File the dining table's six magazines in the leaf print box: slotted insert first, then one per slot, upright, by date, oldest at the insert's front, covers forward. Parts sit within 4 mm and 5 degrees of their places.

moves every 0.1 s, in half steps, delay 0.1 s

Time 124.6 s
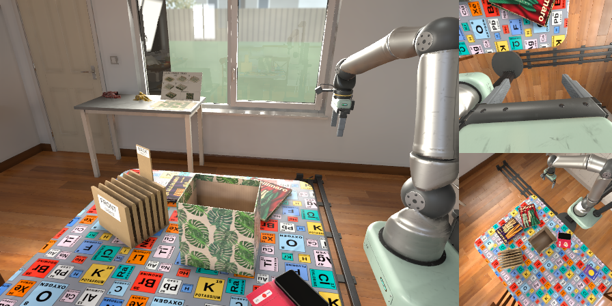C523 R605588508500600500515500599110e622503423

hold
R500496500
R500482500e500482500
R500466500e500464500
R500456500e500458500
R500452500e501460498
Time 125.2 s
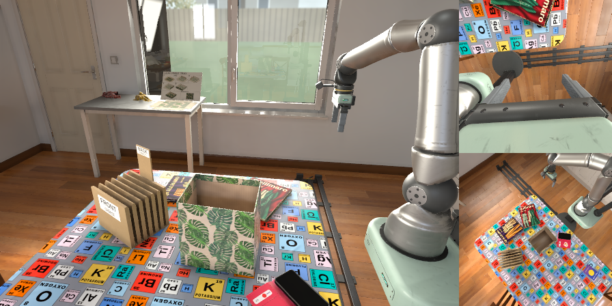C523 R605583508500600500515500599110e622499423

R500454500e501460498
R500460500e500460500
R500462500e500460500
R500460500e500460500
R500466500e499460502
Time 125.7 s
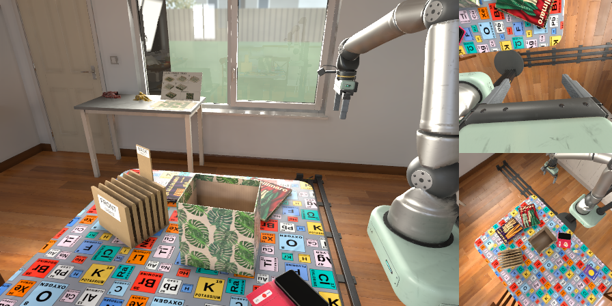C523 R606570508500600500516500599110e623488423

R500482500e497468503
hold
R500500500
hold
hold
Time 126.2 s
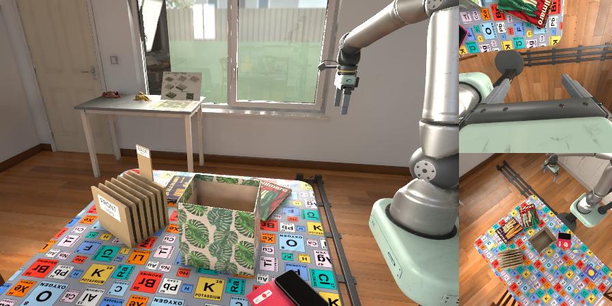C523 R605567508500600500515500599110e622482424

hold
R476504498506490499500
R450508495513478497500
R427510492517468495500
R411514492521462494500
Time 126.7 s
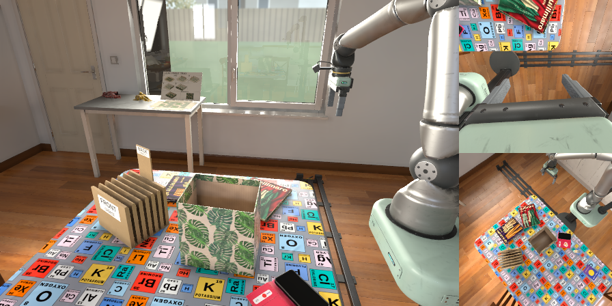C523 R598568508501600506504494600110e622482422

R400518493523458493500
R393518492522456495500
R390518493524454496500
R385520492525454495476
R384518490523454493500
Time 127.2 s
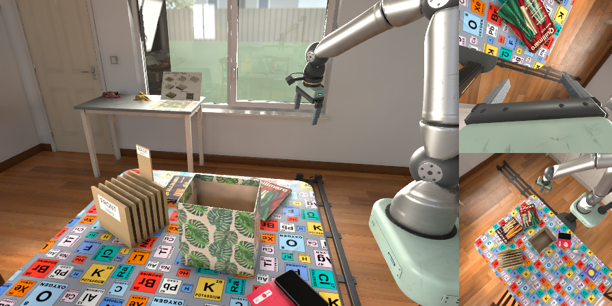C523 R569573506499596529462473589105e617482420

R384516490523456493460
R386516487525456495460
R385514486525456495484
R383512485525456492500
R383512485525456492500
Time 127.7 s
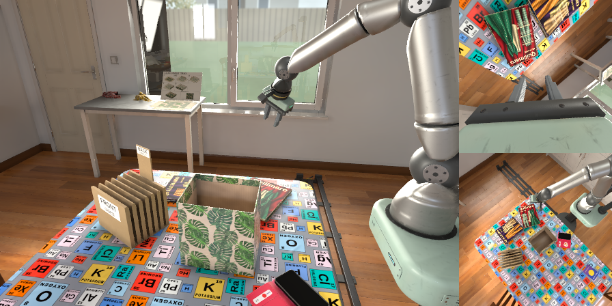C523 R536578502489587548427460556040e606484423

R383510482525456492500
R384506480526456493500
R383506479526458493500
R384504478526458493500
R382504476526458493500
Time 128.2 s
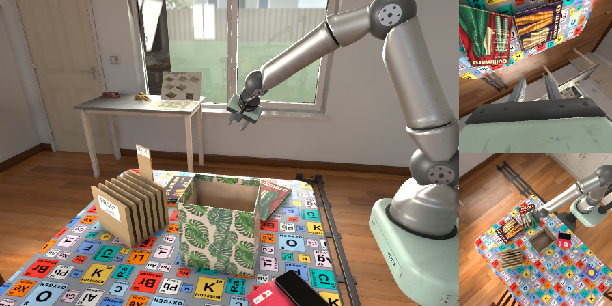C523 R503580497473576560409459511040e590490425

R384504475526460493500
R384504475528460494500
R384506475529460493500
R385508473528460492500
R384512475526460493500e442550502
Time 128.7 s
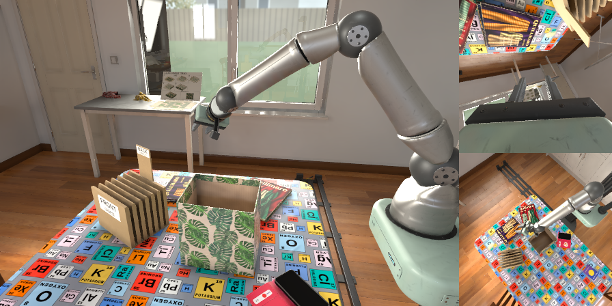C523 R470582489454562563411470465040e573500423

R385516476526462493500e441556503
R387520477528462492500e438564503
R391526481526464490500
R400530486524468489500
R420526491522474492500
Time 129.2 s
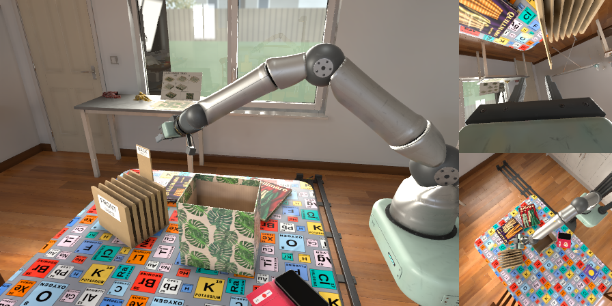C523 R441587482438553558427488433040e556517424

R443518494515482494500
R472506500507490498500
R492502506
R499500504502500501500
hold
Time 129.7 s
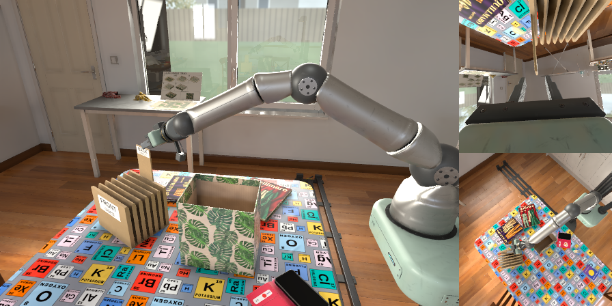C523 R428592481433550554437500422040e549529427

hold
hold
hold
R485516509500500500490
R471534520
R466546526
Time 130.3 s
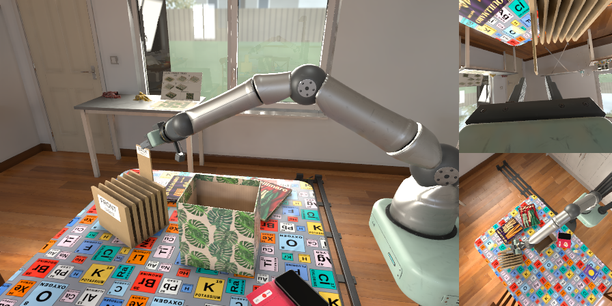C523 R427592481432550555437500422038e548531427

R467542525500498500500
R468540523
R472538521
R484522513
hold
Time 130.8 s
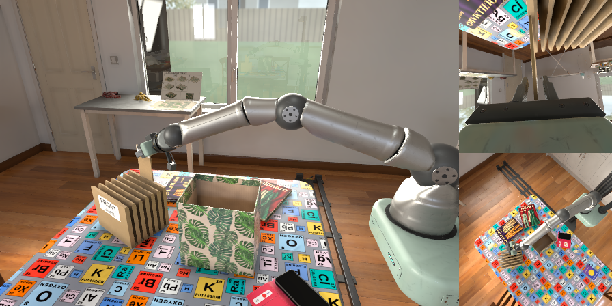C523 R418605488432550554438500422030e542550434

hold
hold
hold
R500500500500500500470
hold
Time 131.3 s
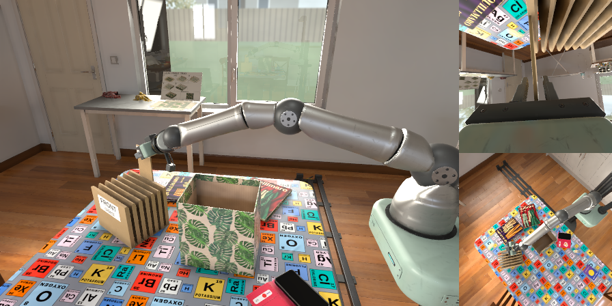C523 R417605489432550554438500422030e541552435

hold
hold
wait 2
R501476498
R502456491500502500500
R503456464499506502500
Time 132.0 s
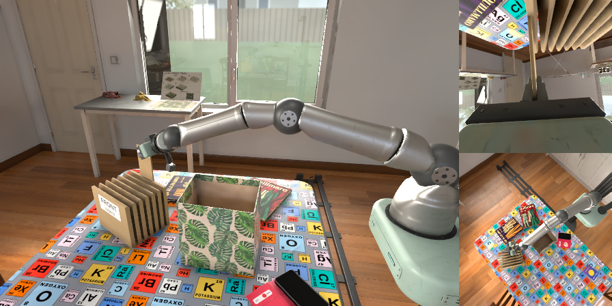C523 R417604489433550554438501422005e542551435

R509476435499508502500
R515488422499510502500
R522492420499510502500
R526498418499510502500
R529500418497510500500e509462451
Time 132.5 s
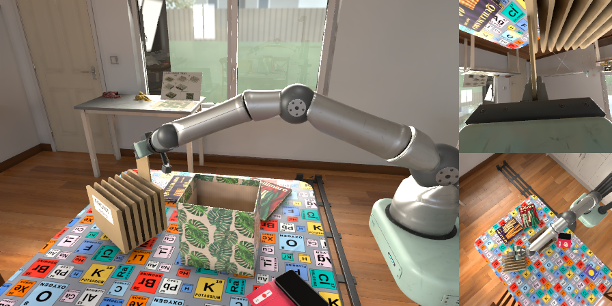C523 R421598472437550559432501427005e542540422

R532498420497510500500
R534498424497510500500
R535498423499510502500
R538498422499508502500
R539498424499508502500
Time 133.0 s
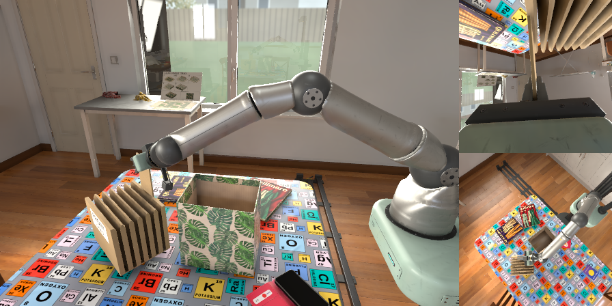C523 R430598450443550565425501434005e545530407

R539498426499510502500
R539500426497510500500
R541500425497508500500
R542498426499508502500
R544498427499508502500
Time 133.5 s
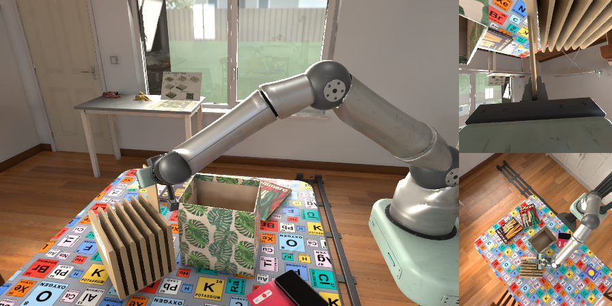C523 R441598429449550570420501440005e550524395

R545498429499508502500
R544498430499508502500
R541500438499508502500
R534502445499508502500
R525512463
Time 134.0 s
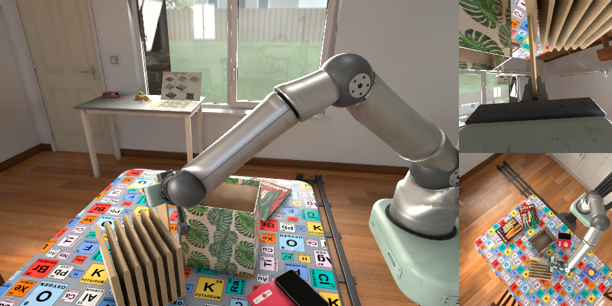C523 R453598409454550574416501446005e554520384

R513524477
R506532492499502502500
R503530497
R498518499499500502500
R498504499499498502525
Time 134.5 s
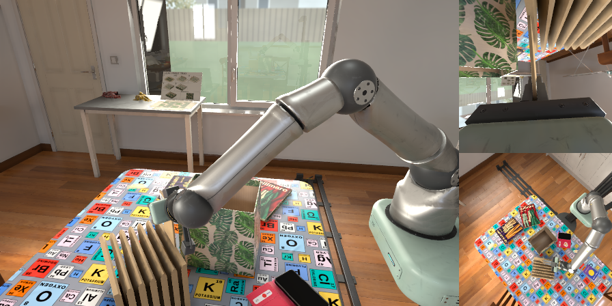C523 R457604404456550575414501449005e553523380

R500502500e498498509
hold
hold
hold
hold
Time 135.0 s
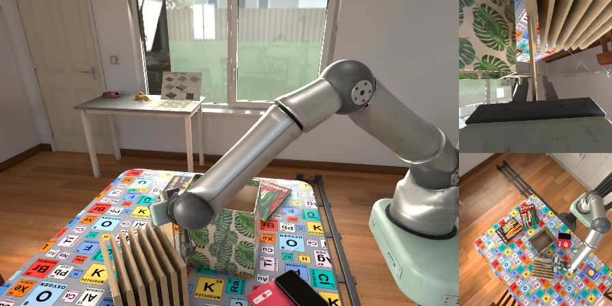C523 R457605404455550574415500448030e553522381

R509472486
R518442471
R523422462
R521422465497502497500
R511436483483502489500
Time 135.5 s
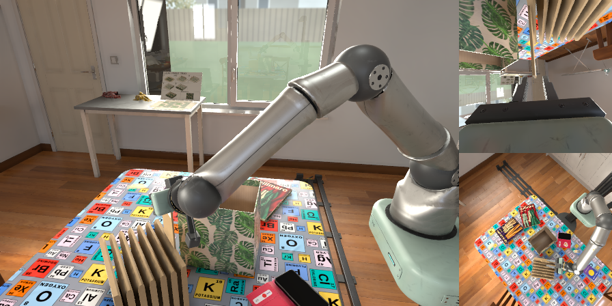C523 R460592397455550574415500448030e558516380

R497454503468500482508
R490478515458500476500
R491498514456500472505
R494504511455500473500
R496502507455500473500
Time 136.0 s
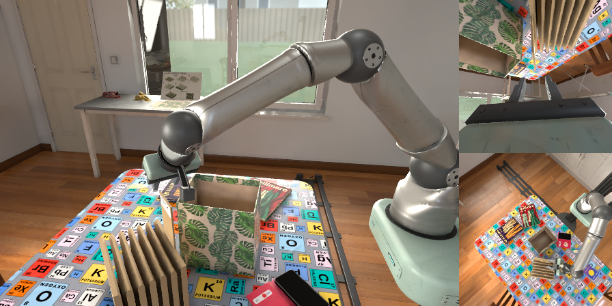C523 R460584398469580552414501449040e561510393

R496498507455500473500
R496500505455500473500
R497506503458500476500
R500514503462500477500
R500522503470500480500
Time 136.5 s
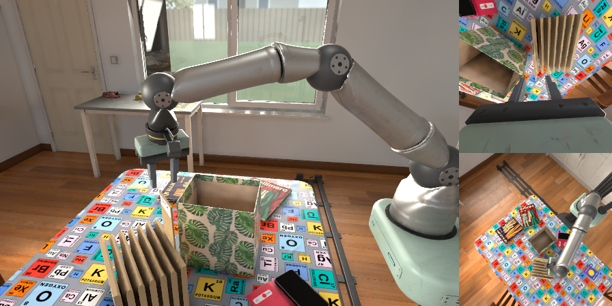C523 R459585399492599514414500448040e554517408

R499524502479500488500
R501514498489502494500
R501504498
hold
hold
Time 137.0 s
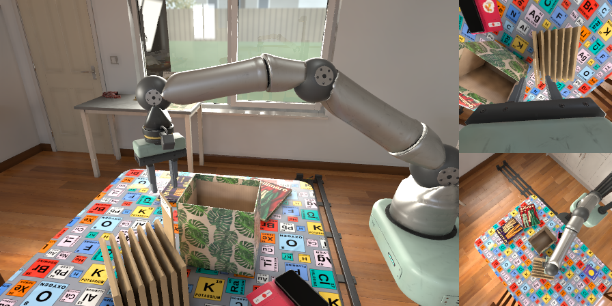C523 R459588399500600500414500449040e549524413

R500530500500500500495
R499560502500498500493
R499570502
R502564501499500502497
R502558501
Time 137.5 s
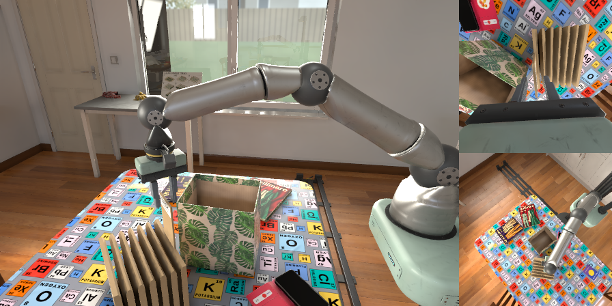C523 R459601400500600500414500448030e547527414

R499554502
R498534499
hold
hold
R500500500500500500470
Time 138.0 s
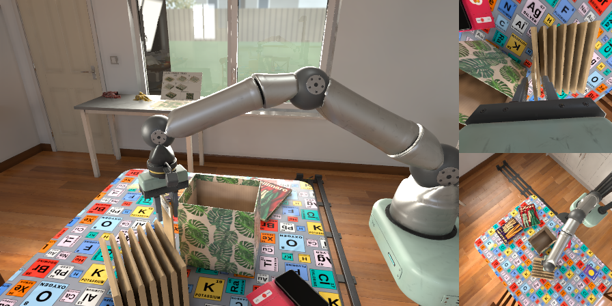C523 R459610400500600500414499448030e546529415

hold
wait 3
R500500500500500500500
hold
hold
R500486500
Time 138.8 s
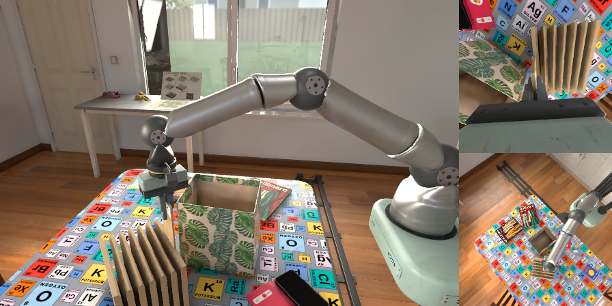C523 R459610400500600500414500449005e546530415

R500468500
R498446499
R498432496497502503500
R497430482497510503500
R498436465499520504500
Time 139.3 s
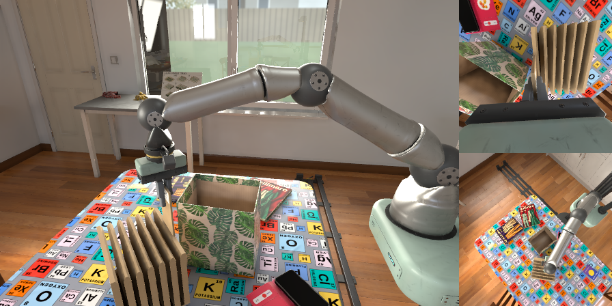C523 R459598399501600500413501450005e547527414

R501428452499526504500
R503416448497530503500
R508412449497532503500
R511412452499534504500
R516408459499536504500
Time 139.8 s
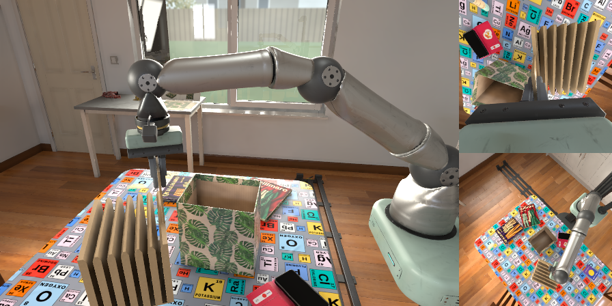C523 R461576386500600500403500476005e549523405

R519410467499538504500
R522416476499538504500
R522422482499538504500
R520432491499538504500
R520444498499536504500
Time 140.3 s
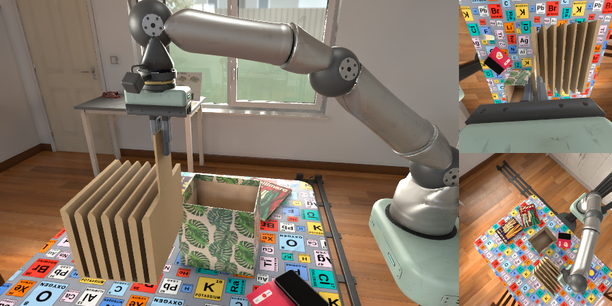C523 R467553378498600501401498514005e553518398

R517456504499528504500
R512468504500520503500
R504482501500512503500
hold
hold
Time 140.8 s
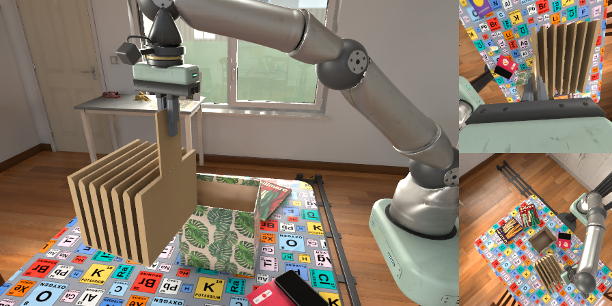C523 R470545379497600501406497535005e556514397

hold
R506486505502510504500
R514474511502524504500
R518468520502532504500
R516474528502536504500
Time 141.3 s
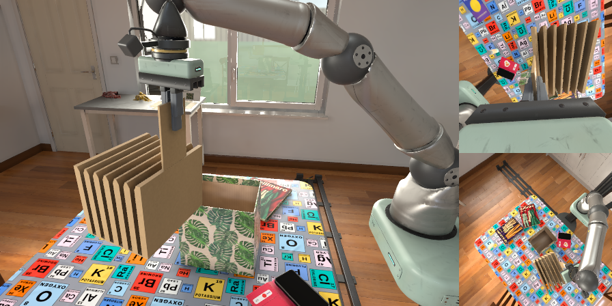C523 R473542380496600502411496546005e558512398

R518480535502538504500
R518484541500536503500
R516488544500536503500
R516492544502538504500
R519494544503538503500
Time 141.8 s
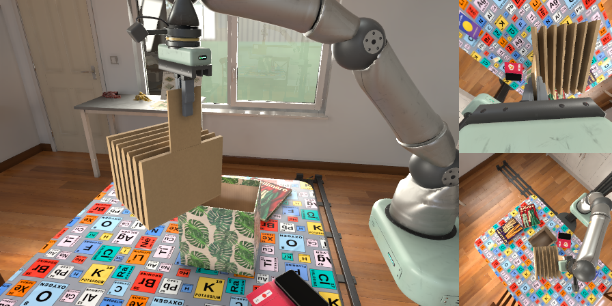C523 R477538391496600504434495575005e565505402

R517494545503538503500
R515496545503538503500
R519496544503538503500
R520498539503538503500
R518500541503538503500
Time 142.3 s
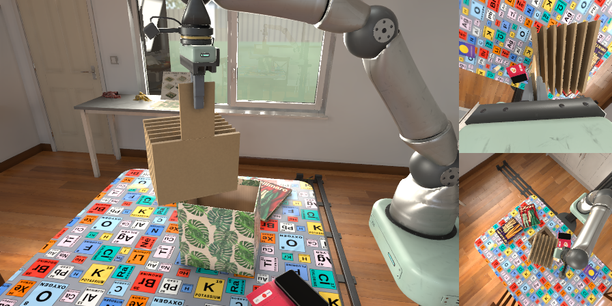C523 R483538403497600506467493594005e572499406

R518504541504538501500
R520510539504538501500
R520518539504536501500
R520524539503536500500
R517530532503534500500
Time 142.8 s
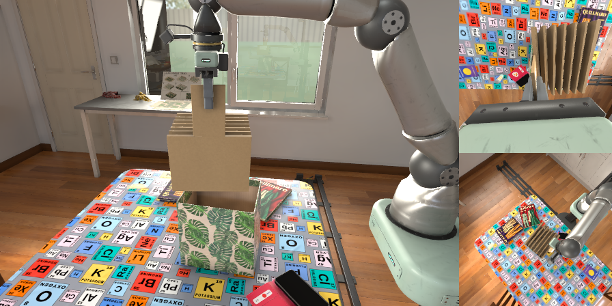C523 R488541414500600508504492600005e577495408

R512532520503528500500
R505524491503516500500
R494518467
R491516464
R495518478503500500500
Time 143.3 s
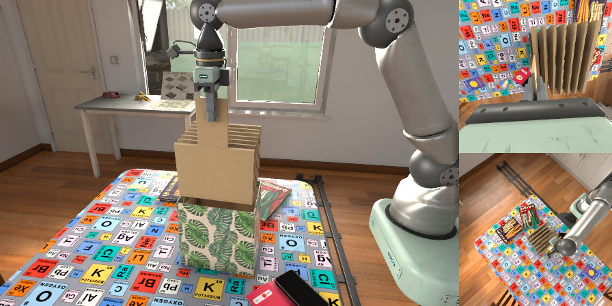C523 R489549413501600508521492597005e579494408

R497516487
R499512492500500500500
R502512501496500499500
R504516511493500496500
R503526515490498497500
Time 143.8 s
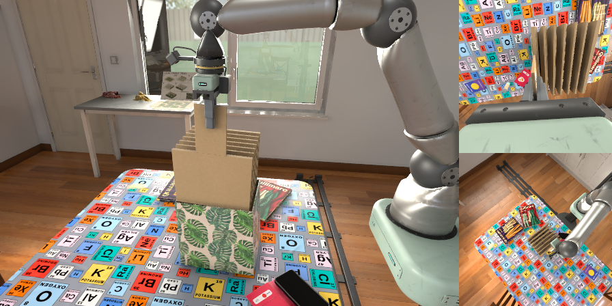C523 R489552412499600508522493597005e579494406

R502542517491498498500
R497564516491498498500
R496588517490498497500
R498614519
R496630512488500496500e481514523
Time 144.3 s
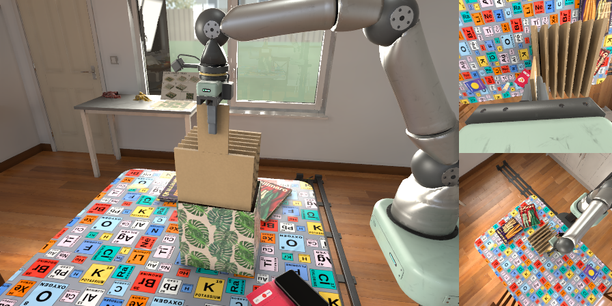C523 R490556414498600505521495598005e580493408

R495504503500500500500
hold
R497504503
R502504501
hold
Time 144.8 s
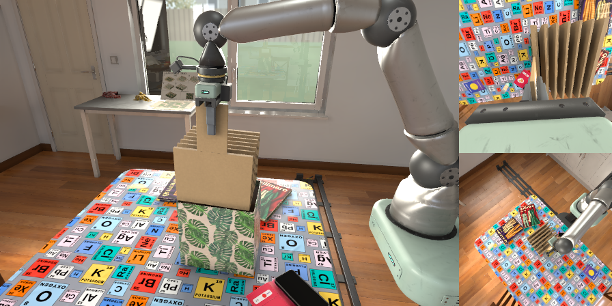C523 R489557414498600506521495598005e580493408

R500496503
R500478503
R502460501
R503452500504500495500
R503458500505500494500
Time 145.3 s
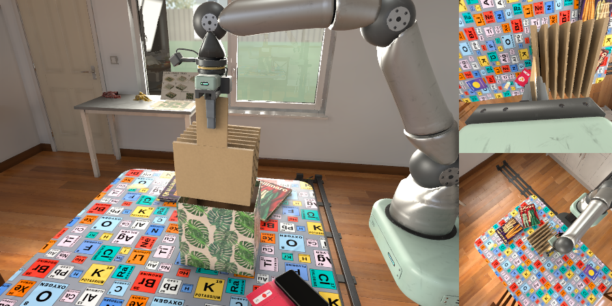C523 R489552415499600505521496598005e580493408

R500476500
hold
hold
hold
hold
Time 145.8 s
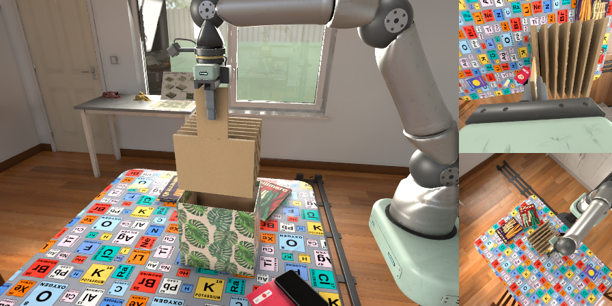C523 R489547414501600506521494598005e579494408

R493488468
R483478435
R475476410500498500500
R475476404
R473480400
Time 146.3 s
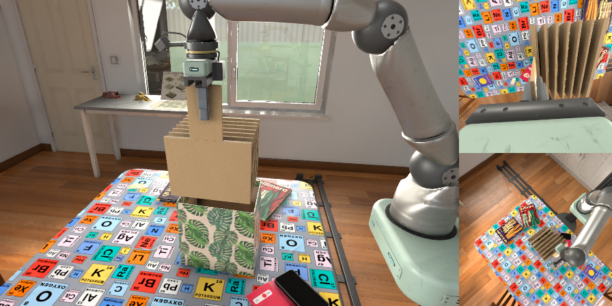C523 R485543399502600505521495598005e575497404

R472488395500498500500
R472502395499496502500
R474518402499496502500
R479538408499496502500
R480558417
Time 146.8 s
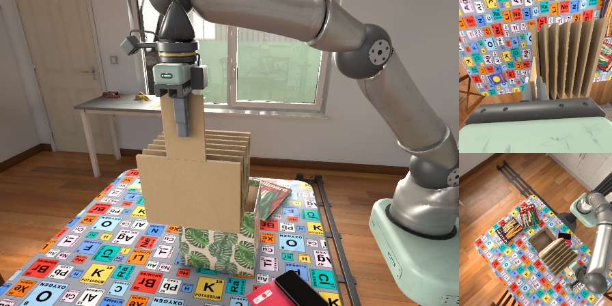C523 R478544371501600503519496598005e563508392

R485576436500496500500
R488588454500496500500
R493596474500496500500
R497602485501496498500
R500604497501496498500
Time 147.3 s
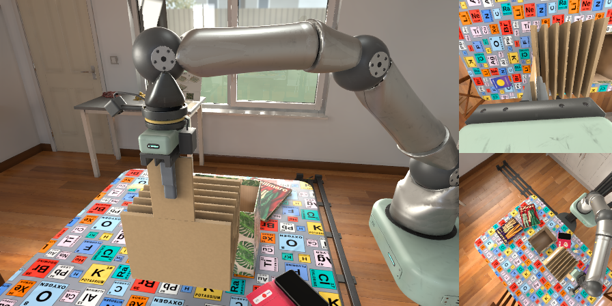C523 R474566357499600501515499599005e560512386

R501604506501494498500
R500602513501494498500
R500600516503494497500
R503594515503494497500
R503580513501496498500
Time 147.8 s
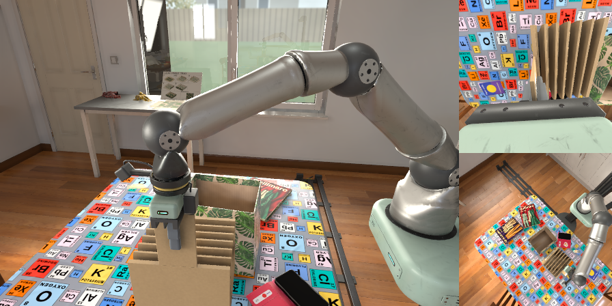C523 R474598358500600500509500600005e557515387

R504560508501498498500
R502544504
R502534501503500500500
R502528501
R500516503
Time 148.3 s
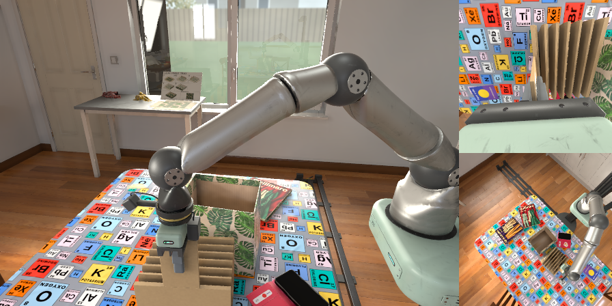C523 R474613360500600499507501600005e553520387

R500506503500500500525
hold
hold
hold
R501500498
